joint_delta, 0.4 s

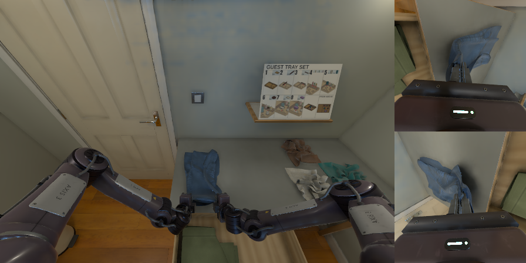R joints 55 42 -126 107 24 -52 5, 404 -104 904, 64 18 -75, -76 0 -65, 6. L joints 70 21 -138 104 3 -61 42, 402 36 908, 64 -17 -75, 76 0 65, 4. Torso joints 929. Base. Head 0 43. Camera 139 -1 1645, 73 0 -68, 0 -100 0

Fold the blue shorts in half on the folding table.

R431480500458576516446501 L429489482457609494414501 T499 B500500500
